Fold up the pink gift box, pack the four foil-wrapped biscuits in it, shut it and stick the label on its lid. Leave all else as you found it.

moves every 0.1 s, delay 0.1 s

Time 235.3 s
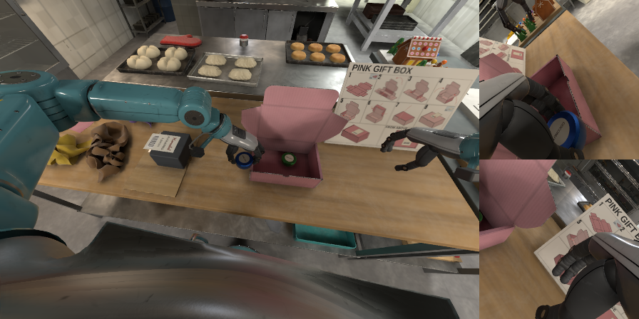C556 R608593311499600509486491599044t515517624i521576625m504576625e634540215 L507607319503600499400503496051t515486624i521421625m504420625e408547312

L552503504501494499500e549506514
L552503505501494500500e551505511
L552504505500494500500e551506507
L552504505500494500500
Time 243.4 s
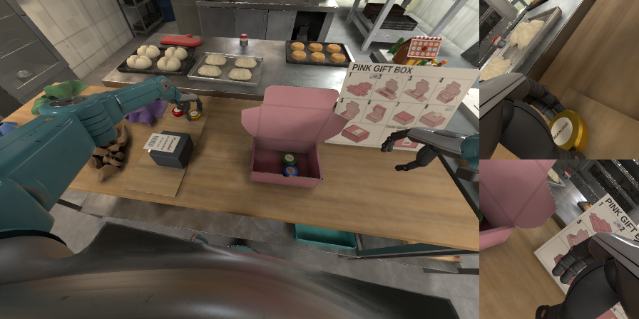C556 R608593311499600509486491599044t515517624i521576625m504576625e634540215 L448630400502600503449503414055t515489624i521420625m504419626e419560313

Lt500496500i500502500m500501499
Lt501488499i500507499m500503499
Lt501480498i500511499m500504499
Lt501479497i500512498m500506498
Lt501479497i499514498m501508498
Lm501509498
hold
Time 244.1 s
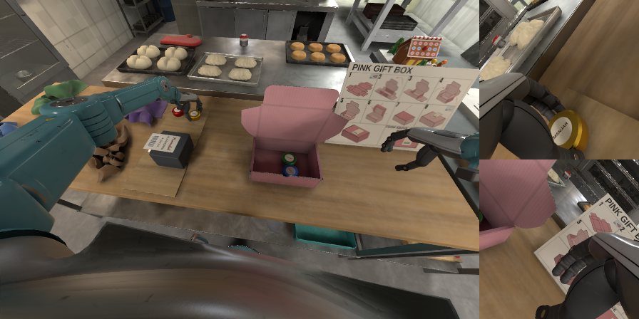C556 R608593311499600509486491599044t515517624i521576625m504576625e634540215 L448630400502600503449503414051t515487624i521422625m504422625e419560313

Lt501479497m500508499
L500494501
L500486500
L500470500e484480500
L501456498500501500500e480472499
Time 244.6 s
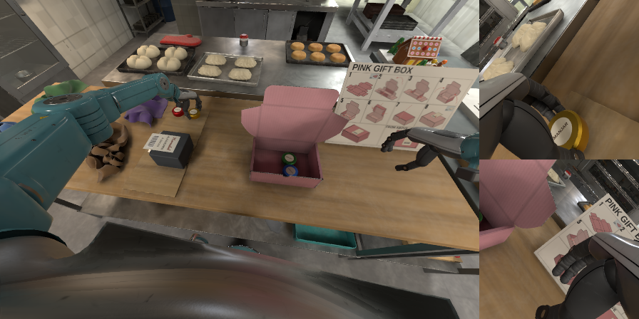C556 R608593311499600509486491599044t515517624i521576625m504576625e634539215 L448626400502600503449503414051t515488624i521422625m504422626e417559313

L505451492500503500500e476471496
L511457483500506500500e475476493
L518472471500511500500e475483490
L524486462500515500500
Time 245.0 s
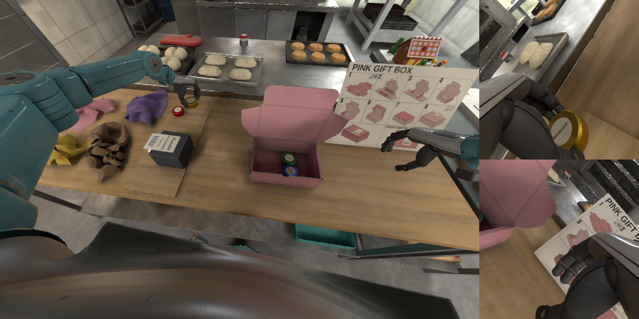C556 R608593311499600509486491599044t515517624i521576625m504576625e634540215 L451607395502600503444504417051t515488624i521422625m504422626e407548311

L528496457499516500500
L529499456499516499500
L529500456499516499500
L529500456500517499500
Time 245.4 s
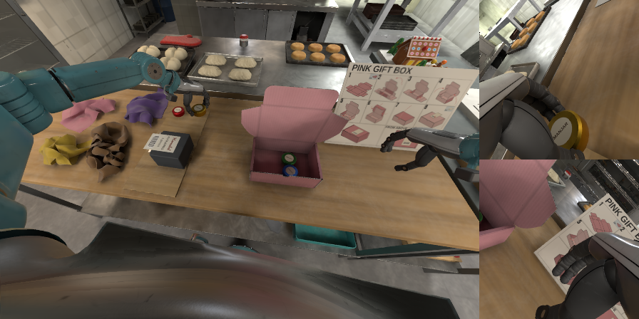C556 R608594311499600509486491599044t515517624i521576625m504576625e634540215 L462605377502600503427504432051t515488624i521422625m504422626e399545307

L529501456500517500500e494499496
L529501456499517500500e497499498
L528500456499516500500e498499499
L529500456499516499500e501500501
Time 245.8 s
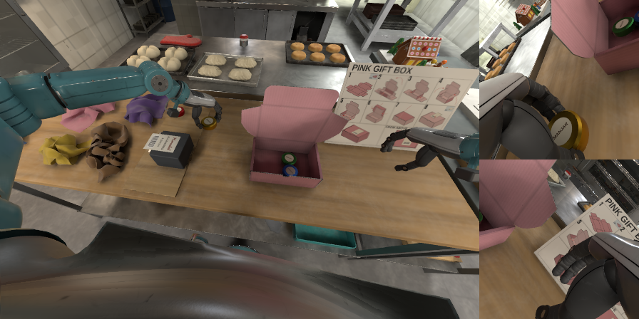C556 R608593311499600509486491599044t515517624i521576625m504576625e634540215 L474605359503600502412503452051t515488624i521422625m504422626e395545304

L531500459499516499500
L535501463499515500500
L541502472500511500500
L547503482500507500500
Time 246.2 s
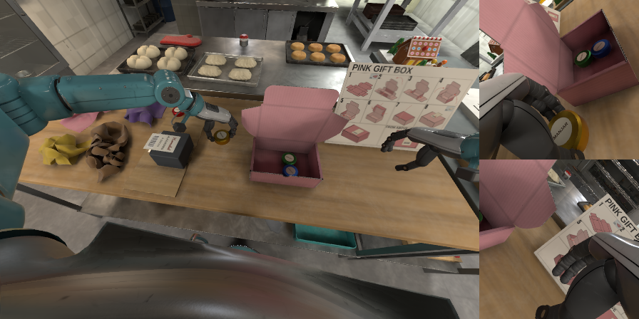C556 R608593311499600509486491599044t515517624i521576625m504576625e634540215 L488606342503600501404503472051t515488624i521422625m504422626e397545306

L551504492500504500500e539503521
L552505499499503500500e544503520
L552504501e546504517
L552504501500501499500e547506514
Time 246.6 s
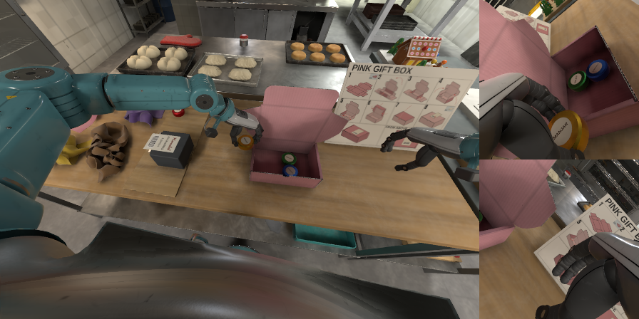C556 R608593311499600509486491599044t515517624i521576625m504576625e634540215 L509608339503600500402503478051t515488624i521422625m504422626e413547314

L552504501501501499500e548506511
L548504502e546505507
L530502501500501500500
L511501500
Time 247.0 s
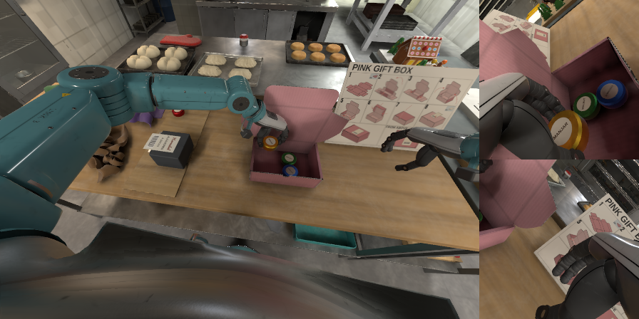C556 R608593311499600509486491599044t515517624i521576625m504576625e634540215 L530609339503600500402503480051t515488624i521422625m504422626e433549319

L500500501501500499500
L499500501
hold
hold
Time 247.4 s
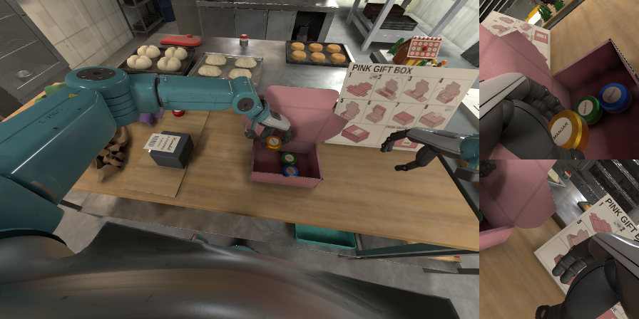C556 R608593311499600509486491599044t515517624i521576625m504576625e634540215 L531609339504600501402504480051t515488624i521422625m504422626e436550319

L498518501
L498536502500501500500
L498543502
L500539501
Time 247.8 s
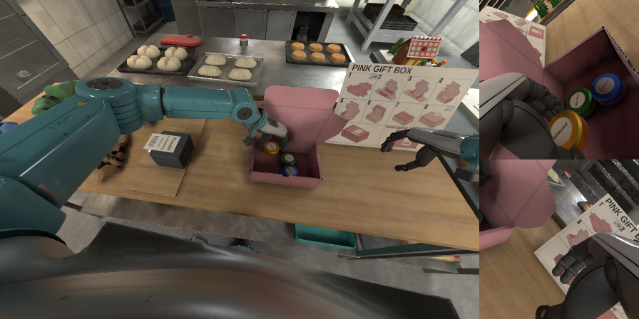C556 R608593311499600509486491599044t515517624i521576625m504576625e634540215 L530619339504600501402504481051t515488624i521422625m504422626e437554318

L500530500
L500520500
L500510500
L500505499
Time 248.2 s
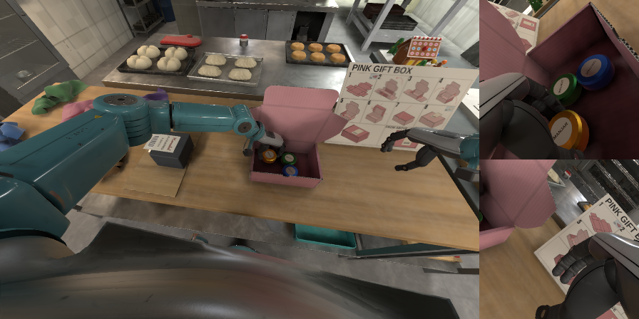C556 R608593311499600509486491599044t515517624i521576625m504576625e634540215 L530631340504600501402504481051t515488624i521422625m504422626e439561316

L500502500
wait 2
Lt500489499i500507499m501504499
Lt500501500i500501500m500501500
Li500499500m500499500
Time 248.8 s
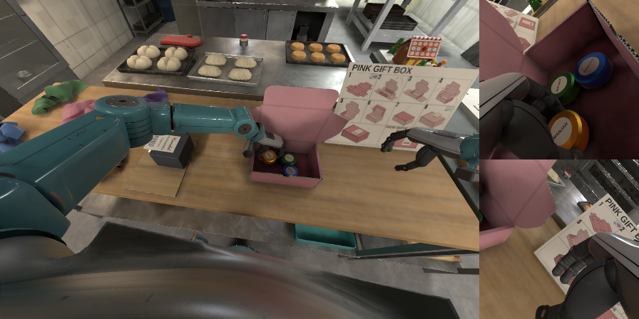C556 R608593311499600509486491599044t515517624i521576625m504576625e634540215 L530631339504600501402504481051t515488624i521422625m504422626e439562316

Lt500501500i500498500m500498500
Lt500501500i500498500m500497500
Lt500502500i500497500m500497500
Lt500508500i500492500m500491500
Lt500510500i500488500m500488500
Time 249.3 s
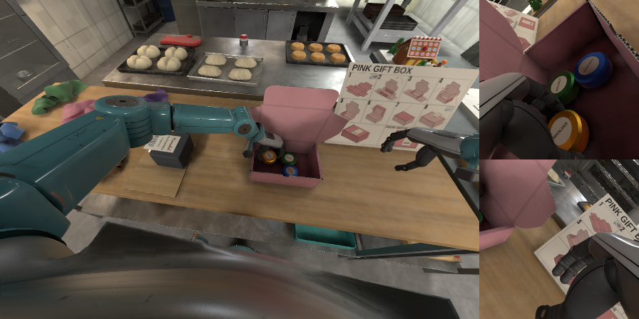C556 R608593311499600509486491599044t515517624i521576625m504576625e634540215 L530631339504600501402504481059t515491624i521418625m504418626e439562316

Lt500507500
hold
hold
hold
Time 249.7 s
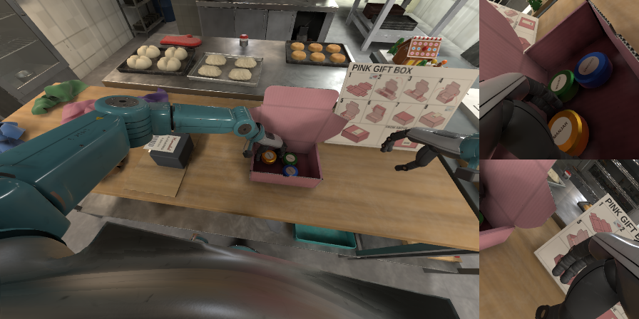C556 R608593311499600509486491599044t515517624i521576625m504576625e634540215 L530631339504600501402504481078t515500624i521407625m504407626e439562316

hold
L500499500
L500497500e500495502
L500494500
L500482500
L499464500
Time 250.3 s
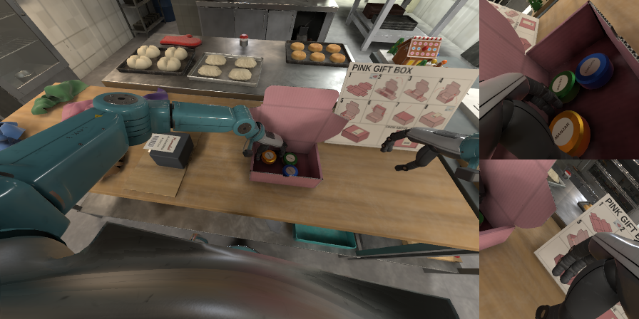C556 R608593311499600509486491599044t515517624i521576625m504576625e634540215 L530630340504600501402504481078t515500624i521407625m504407626e439561316

L492453500
L480454499500499500500
L466466499499498500500e464477499
L454480499499497501500
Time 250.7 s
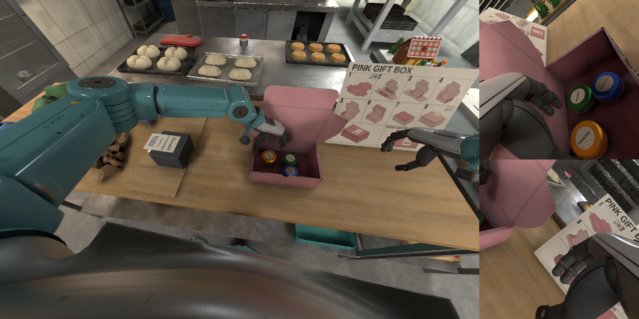C556 R608593311499600509486491599044t515517624i521576625m504576625e634540215 L526613339504600501402504480078t515500624i521407625m504407626e432552318

L448491499
L446495499500498500500
L445496501499496500500
L446496504499494500500e457493479
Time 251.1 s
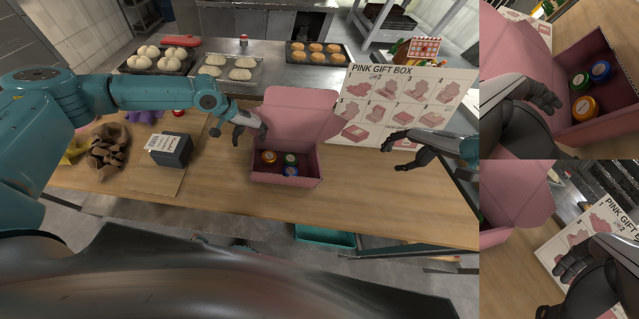C556 R608594311499600509486491599044t515517624i521576625m504576625e634540215 L506607339504600501403504477078t515500624i521407625m504407626e412547314

L449497511499491500500e463492479
L454498520500486501500
L461499527500483501500
L468499530500482500500
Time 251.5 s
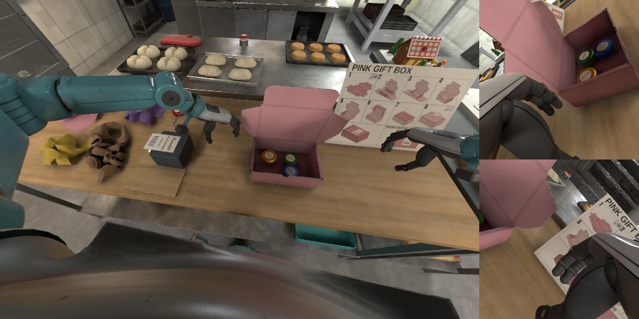C556 R608593311499600509486491599044t515517624i521576625m504576625e634540215 L484606344504600501407504463078t515500624i521407625m504407626e396545305

L471500531500481500500
L472500531500480500500
L472500531500480500500
L472500531500481501500
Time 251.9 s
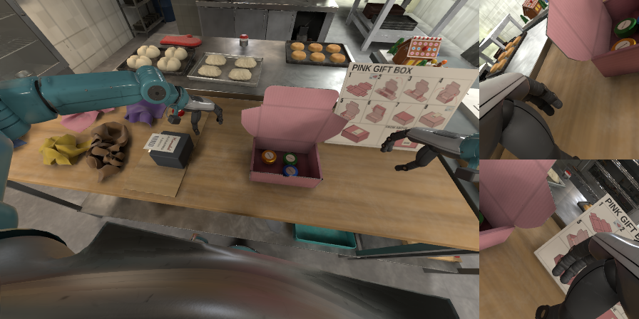C556 R608593311499600509486491599044t515517624i521576625m504576625e634540215 L471605357503600502421504439078t515500624i521407625m504407626e392545302

L473500531500481501500
L473500531500481500500e502497502
L473501531500481500500
L472500531501481500500
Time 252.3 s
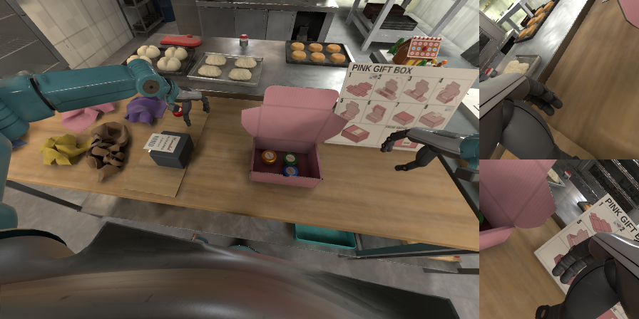C556 R608593311499600509486491599044t515517624i521576625m504576625e634540215 L459605370502600502441503419078t515500624i521407625m504407626e392544302

L472500531501481501500
L473500531501481501500
L473500531500481500500
L472500531500481500500
